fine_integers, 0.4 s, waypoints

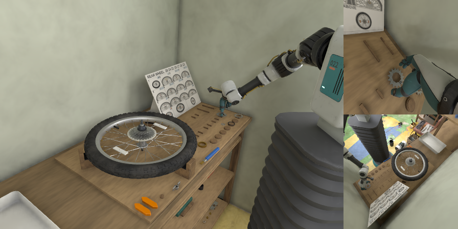R 120 -755 823, 0 -1 -100, -27 -96 1, 76, tips 15 1 124, 24 92 126, 6 92 125, -10 40 66, -21 39 59. Base. Camera 554 583 1477, -8 -89 -45, -100 7 4
12039,-75549,82329,31022,-4288,-23,7569,1501,137,12418,2359,9215,12560,648,9197,12534,-970,4002,6586,-2148,3865,5947,0,0,0

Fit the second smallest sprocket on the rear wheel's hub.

12047,-75442,80705,31003,-4279,-14,7565,1504,120,12415,2357,9234,12558,640,9186,12524,-979,4007,6596,-2057,3868,5975,-3,-4,3
